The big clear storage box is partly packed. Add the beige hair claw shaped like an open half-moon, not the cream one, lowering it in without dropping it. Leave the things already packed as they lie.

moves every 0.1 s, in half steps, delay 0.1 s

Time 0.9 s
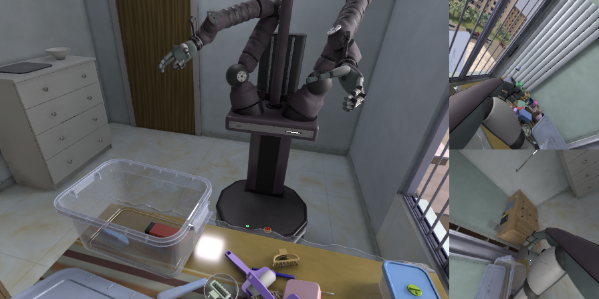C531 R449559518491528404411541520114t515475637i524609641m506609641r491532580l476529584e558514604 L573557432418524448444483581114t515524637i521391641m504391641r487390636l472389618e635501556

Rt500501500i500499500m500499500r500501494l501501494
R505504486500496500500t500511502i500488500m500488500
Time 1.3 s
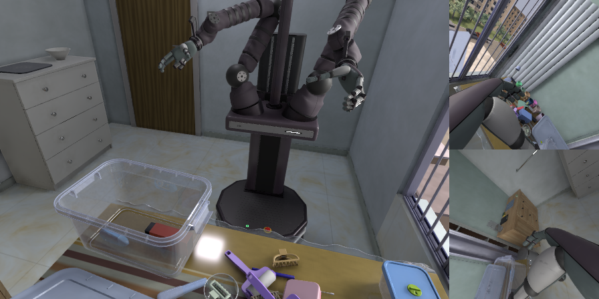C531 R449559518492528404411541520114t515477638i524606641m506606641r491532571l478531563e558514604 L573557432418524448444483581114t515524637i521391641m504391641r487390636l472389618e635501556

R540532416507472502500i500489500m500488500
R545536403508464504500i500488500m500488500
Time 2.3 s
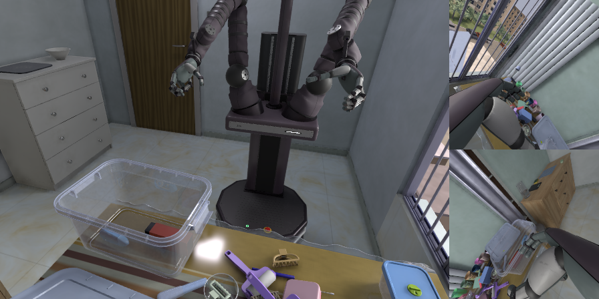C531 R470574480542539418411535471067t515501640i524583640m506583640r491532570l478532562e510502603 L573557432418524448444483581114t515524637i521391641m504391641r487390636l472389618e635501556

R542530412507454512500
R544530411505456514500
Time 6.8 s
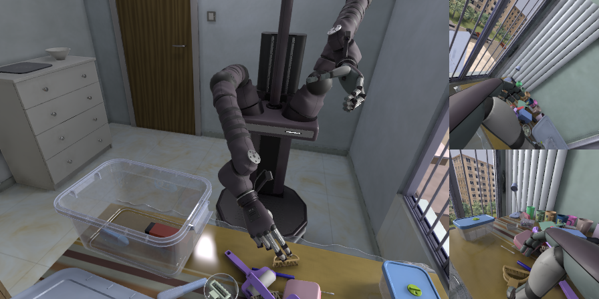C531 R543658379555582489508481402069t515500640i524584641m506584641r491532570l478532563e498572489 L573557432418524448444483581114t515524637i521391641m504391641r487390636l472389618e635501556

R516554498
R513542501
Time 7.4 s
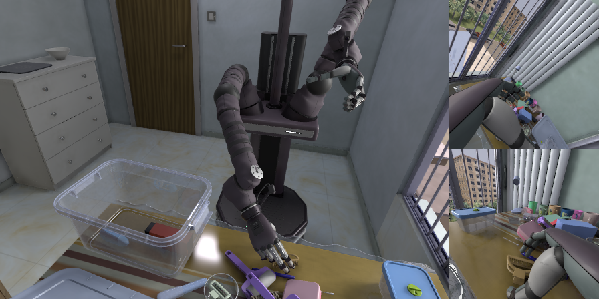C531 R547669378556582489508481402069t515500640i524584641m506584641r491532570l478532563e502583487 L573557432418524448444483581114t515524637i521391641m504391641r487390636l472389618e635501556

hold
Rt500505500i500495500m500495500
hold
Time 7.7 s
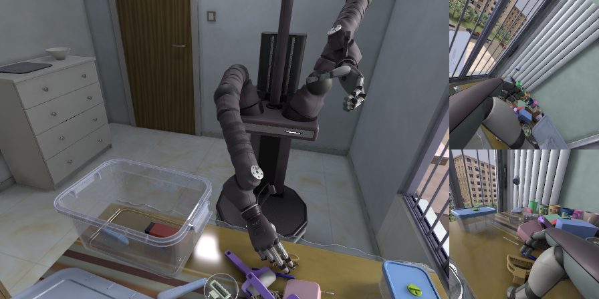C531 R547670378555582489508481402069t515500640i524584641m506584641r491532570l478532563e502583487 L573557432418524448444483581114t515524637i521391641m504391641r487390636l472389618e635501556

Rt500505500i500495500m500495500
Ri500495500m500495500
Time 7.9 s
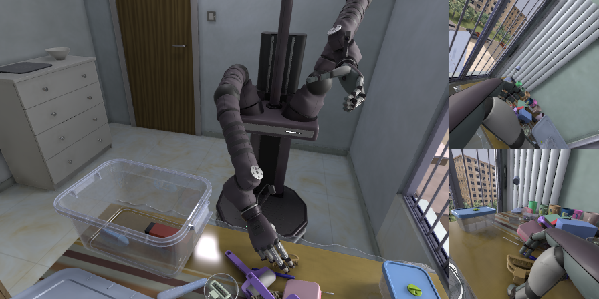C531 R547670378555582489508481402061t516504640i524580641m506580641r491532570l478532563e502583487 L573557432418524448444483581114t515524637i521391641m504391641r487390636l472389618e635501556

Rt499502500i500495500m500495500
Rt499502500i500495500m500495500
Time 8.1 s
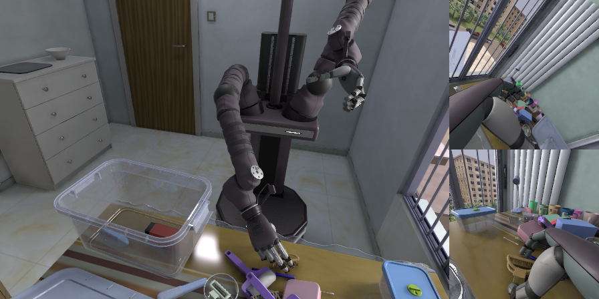C531 R547670378555582489508481402057t516505640i524577641m506577641r491532570l478532563e502583487 L573557432418524448444483581114t515524637i521391641m504391641r487390636l472389618e635501556

Rt500503500i500495500m500495500
Rt500503500i500495500m500495500
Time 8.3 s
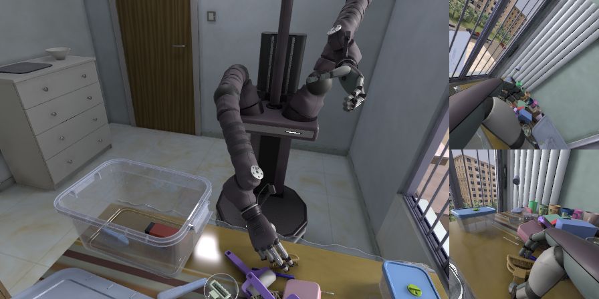C531 R547670378555582489508481402052t515507640i524574641m506574641r491532570l478532563e502583487 L573557432418524448444483581114t515524637i521391641m504391641r487390636l472389618e635501556

Rt500504500i500495500m500495500
Rt500504500i500495500m500495500
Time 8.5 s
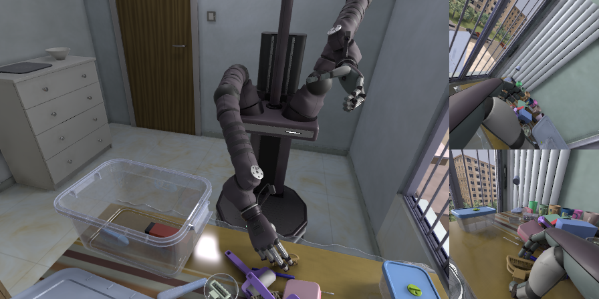C531 R547670378555582489508481402047t515509640i524571641m506570641r491532570l478532563e502583487 L573557432418524448444483581114t515524637i521391641m504391641r487390636l472389618e635501556

Ri500495500m500495500
Rt500503500i500495500m500495500
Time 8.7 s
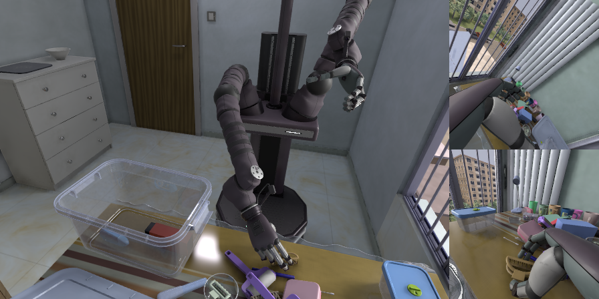C531 R547670378555582489508481402041t515511640i524568641m506567641r491532570l478532563e502583487 L573557432418524448444483581114t515524637i521391641m504391641r487390636l472389618e635501556

Rt500503500i500495500m500495500
Rt500500499i500495500m501500500
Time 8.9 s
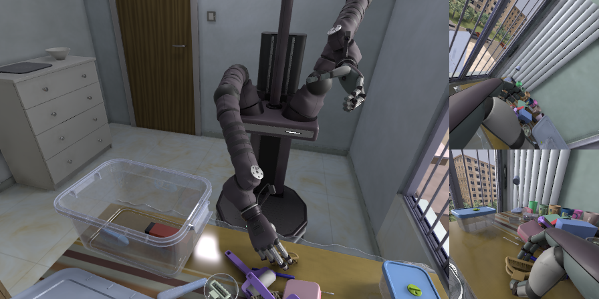C531 R547670378555582489508481402038t515512640i524565641m506565641r491532570l478532563e502583487 L573557432418524448444483581114t515524637i521391641m504391641r487390636l472389618e635501556

Rt500503499i500499499m500499499
Rt500508499i499499499m500497498r500500498l500500498
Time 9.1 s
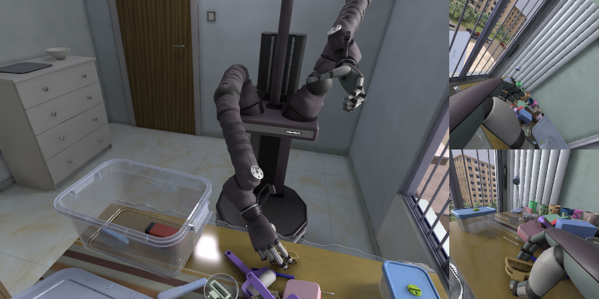C531 R547669378555582489508481402038t515510640i524563641m506565641r491532570l478532563e502583487 L573557432418524448444483581114t515524637i521391641m504391641r487390636l472389618e635501556

Rt501512499i499498499m500495498r500500496l500500497
Rt501509500m500496499l500500497
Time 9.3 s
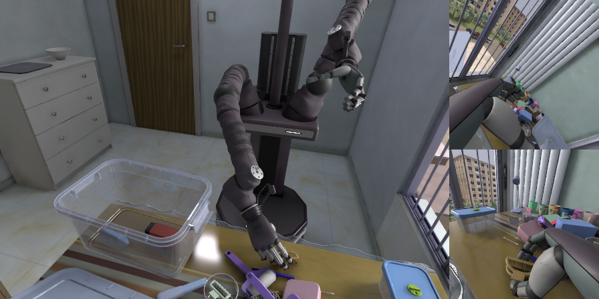C531 R547670378555582489508481402037t515512639i524564640m506565640r491532569l478532562e502583487 L573557432418524448444483581114t515524637i521391641m504391641r487390636l472389618e635501556

R500494503i500496499r500500496l500500497
R497478502r500501496l500501497
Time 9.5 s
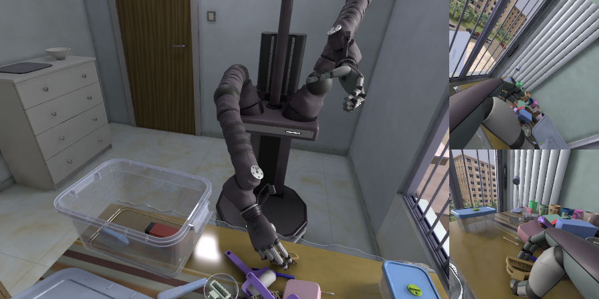C531 R547670378555582489508481402037t515512640i523564641m506565641r491532567l478532560e502583487 L573557432418524448444483581114t515524637i521391641m504391641r487390636l472389618e635501556

R494458502499500498500l500501497
R492430503496506498500m500495498r500501497l500501497
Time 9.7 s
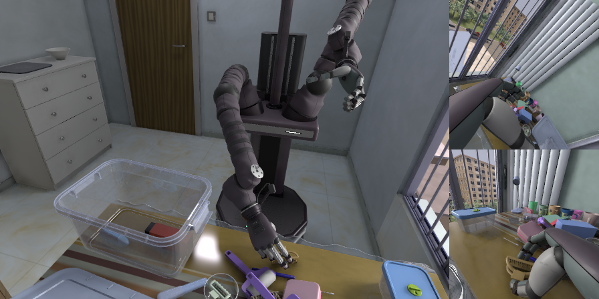C531 R547668378556582489508481402037t515512640i524564640m506565641r491533564l478532558e501582487 L573557431418524448444483581114t515524637i521391641m504391641r487390636l472389618e635501556

R488410507494514499500r500501497l500501497
R481390509492526499500
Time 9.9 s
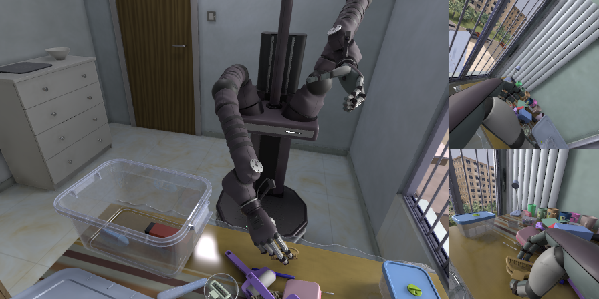C531 R546662378556582487506480402037t515512640i524564640m506565641r491534562l478533556e500578487 L573557431418524448444483581114t515524637i521391641m504391641r487390636l472389618e635501556

R472380513490534497500m500496499r500501497l500501498
R465380516489540498500t500509499m500495499l499501498
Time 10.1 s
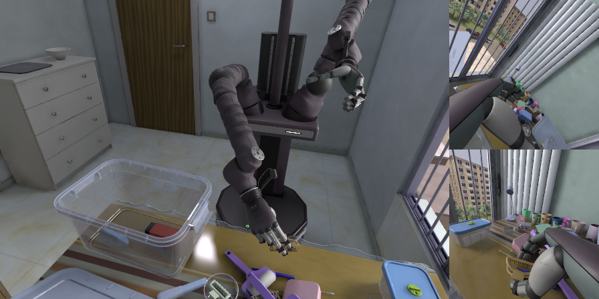C531 R544652378555581480498477403037t515512640i524564640m506564640r491534561l478533555e497569489 L573557432418524448444483581114t515524637i521391641m504391641r487390636l472389618e635501556

R457384516489544498500t500510498i499496499r499501498
R453394517490546500500t501511498i499495499m500494498r499502498l499501499
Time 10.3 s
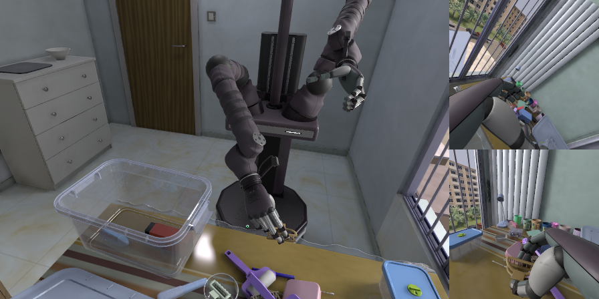C531 R541642379552580470486474405037t515512640i524564640m506564641r491535559l477534553e494558493 L573557432418524449444483581114t515524637i521391641m504391641r487390636l472389618e635501556

R447402519491546501500l500501499e509408543
R441412521493546500500e514418542
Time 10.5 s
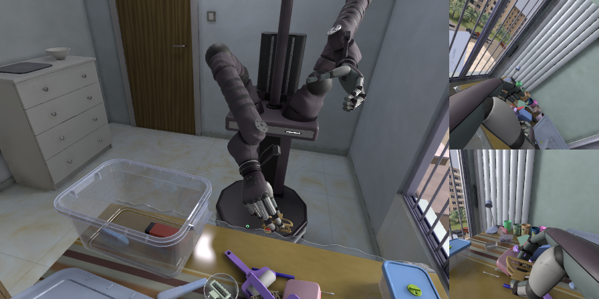C531 R536633380548579461473471408036t515512640i524563640m506564641r490536558l477535553e494549497 L573557432418524449444483581114t515524637i521391641m504391641r487390636l472389618e635501556

R435420523494546502500i499496499e514428539
R431430524496546501500e517436537
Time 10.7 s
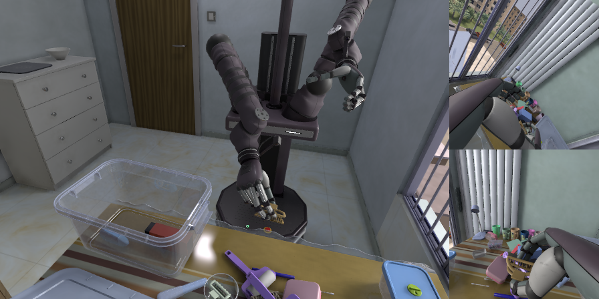C531 R531625381542578453460469414036t515512640i524563640m507564641r490537557l477535552e494542500 L573557432418524449444483581114t515524637i521391641m504391641r487390636l472389618e635501556

R426436524497546502500
R422446525500546503500
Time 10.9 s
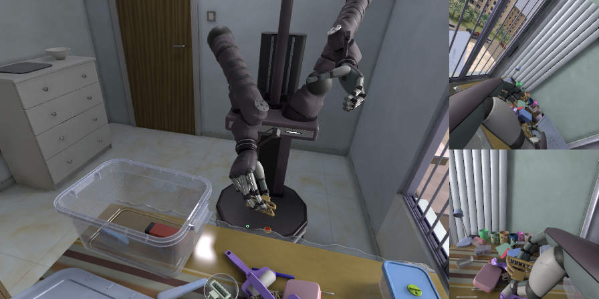C531 R525619383534577446449467421036t515512640i524563640m507564641r490537557l477535552e495536504 L573557432418524449444483581114t515524637i521391641m504391641r487390636l472389618e635501556

R421452523500546503500
R418460523504546502500
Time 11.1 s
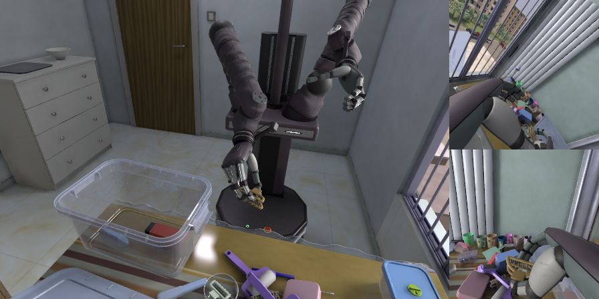C531 R517614384526577442438467429036t515512640i524563640m507564641r490537557l477535552e497531507 L573557432418524448444483581114t515524637i521391641m504391641r487390636l472389618e635501556

R418468523506546501500
R415472523508546501500
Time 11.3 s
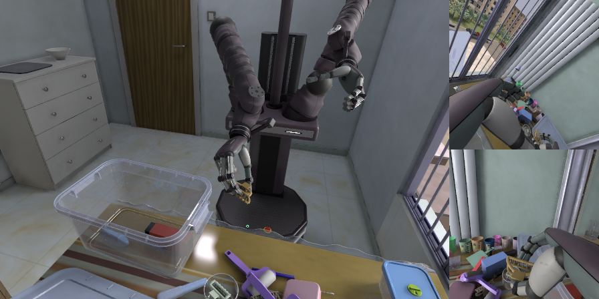C531 R510611386518577439429467438036t515512640i524563640m507564641r490537557l477535552e497528509 L573557432418524448444483581114t515524637i521391641m504391641r487390636l472389618e635501556

R418478523510544500500
R415482523512544499500t501510499i500497499m499495498
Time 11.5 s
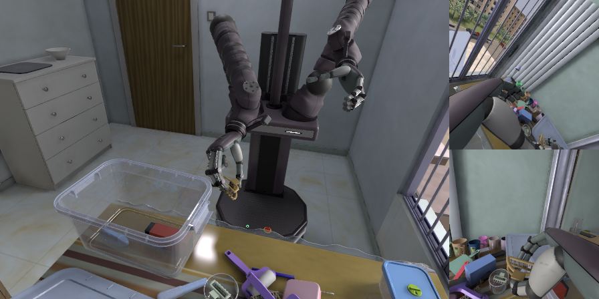C531 R502609388509579439421468447036t515512640i524563640m507564641r490537557l477535552e497527510 L573557432418524448444483581114t515524637i521391641m504391641r487390636l472389618e635501556

R415486523513544498500t501509499m499496498
R412492522514544495500t501508499
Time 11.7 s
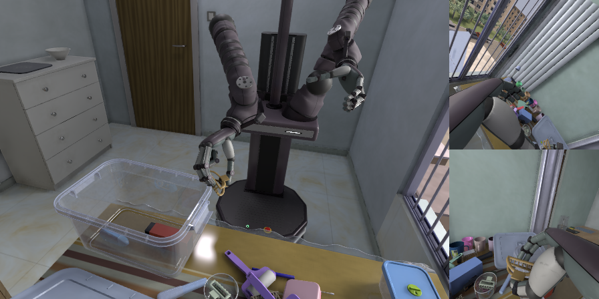C531 R494608390502581441415471457036t515512640i524563640m506564641r490537557l477535552e496527511 L573557432418524448444483581114t515524637i521391641m504391641r487390636l472389618e635501556

R412494522514544495500m500496499
R409498522514544495500t500508499r500500501
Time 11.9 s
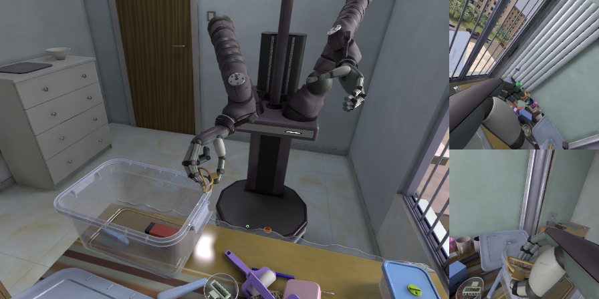C531 R486607392495583445409473468036t516512640i524563640m506564640r490537557l477535552e495527511 L573557432418524448444483581114t515524637i521391641m504391641r487390636l472389618e635501556

R409498522514544492500
R406500524513544491500
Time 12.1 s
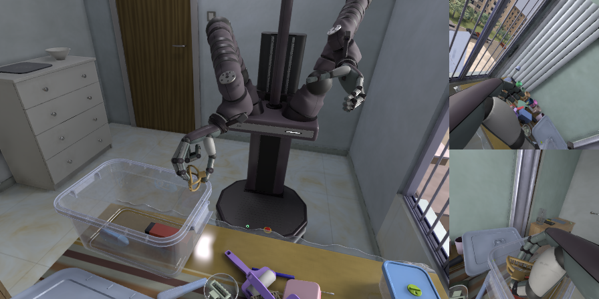C531 R478607394490586449405476479036t516512640i524563640m506564641r490537558l477535552e494529510 L573557432418524448444483581114t515524637i521391641m504391641r487390636l472389618e635501556

R403500524515542489500
R399502524515542489500
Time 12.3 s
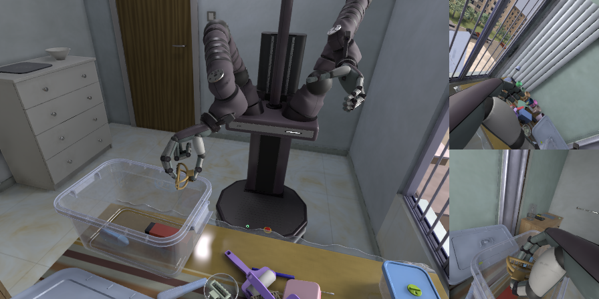C531 R470608396486588455403480491036t515512640i524563640m506564641r490537558l477535552e492531509 L573557432418524448444483581114t515524637i521391641m504391641r487390636l472389618e635501556

R396504524513542488500
R393508526512542486500
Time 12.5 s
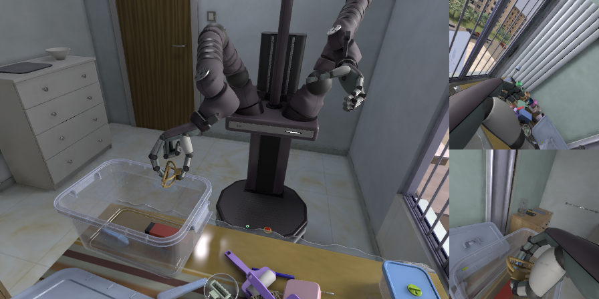C531 R461608398484590461401483502036t515512640i524563640m506564641r490537558l477535552e489534507 L573557432418524448444483581114t515524637i521391641m504391641r487390636l472389618e635501556

R387512528512542486500
R382518529511542487500
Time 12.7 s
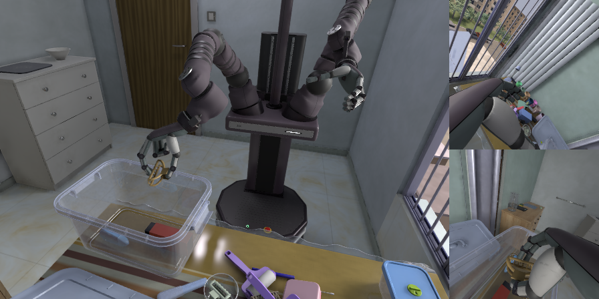C531 R451609400483593466402487514036t515512640i524563640m506564641r490537558l477535552e487538505 L573557432418524448444483581114t515524637i521391641m504391641r487390636l472389618e635501556

R382524529509538489500
R393532526507534490500
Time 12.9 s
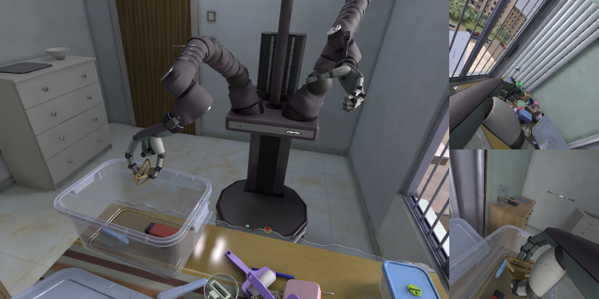C531 R441611403483594472404490526036t515512640i524563640m506564641r490537558l477535552e484544503 L573557432418524448444483581114t515524637i521391641m504391641r487390636l472389618e635501556

R409540525504528492500
R434548518504522495500
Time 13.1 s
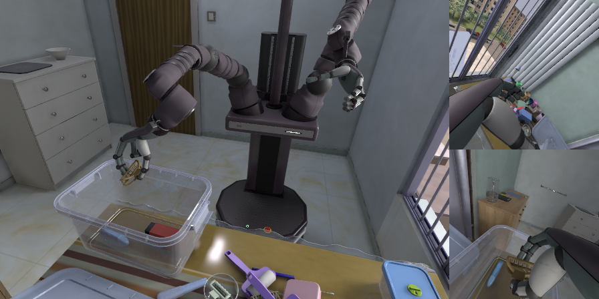C531 R431614405483595476407493536036t515512640i524563640m506564641r490537558l477535552e481551501 L573557432418525448444483581114t515524637i521391641m504391641r487390636l472389618e635501556

R457548512503514498500
R478534507502508499500
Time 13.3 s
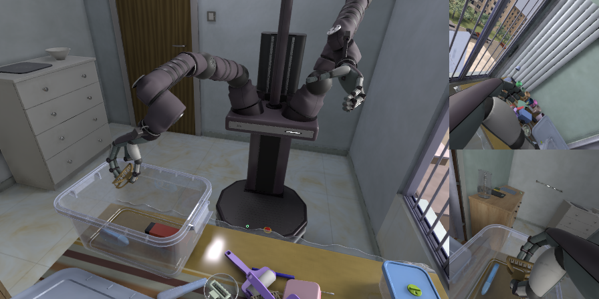C531 R426618407483596478409494542036t515512640i524563640m506564641r490537558l477535552e479557499 L573557432418525448444483581114t515524637i521391641m504391641r487390636l472389618e635501556

hold
hold
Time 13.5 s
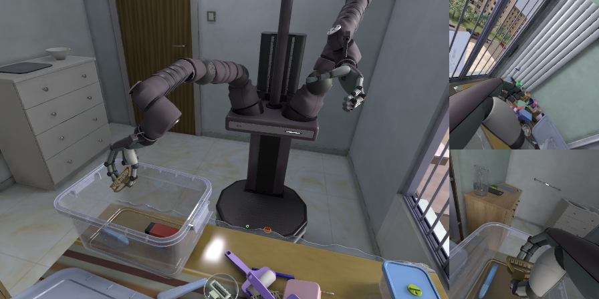C531 R424622407483596479410494543036t515512640i524563640m506564641r490537558l477535552e478562497 L573557431418525448444483581114t515524637i521391641m504391641r487390636l472389618e635501556

hold
hold
R501524502r500500499
